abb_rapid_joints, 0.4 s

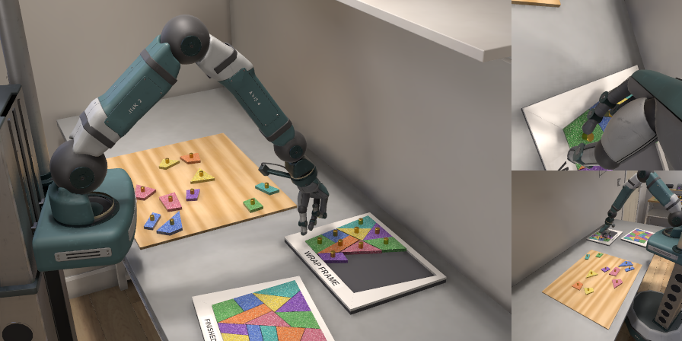R joints -13 40 107 10 -33, 571 112 55, -8 -36 -93, 73 62 -30, 13, tips 19 14 125, 21 43 118, 5 40 64. Torso joints 628. Base. Camera 302 -1335 985, 8 88 -46, 99 -11 -4
MoveAbsJ [-13.0,40.2,107.5,10.0,-33.3], vmax, fine, tool0;
g_MoveTo 12.8;
Set_thumb [18.9,13.9,125.3];
Set_index [21.3,43.4,118.1];
Set_middle [5.2,40.0,64.2];
Set_torso [628.0];
Set_base [0.0,0.0,0.0];

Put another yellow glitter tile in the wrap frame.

MoveAbsJ [-25.8,37.4,113.3,7.9,-25.0], vmax, fine, tool0;
g_MoveTo 13.0;
Set_thumb [19.2,13.9,125.3];
Set_index [21.3,43.5,118.2];
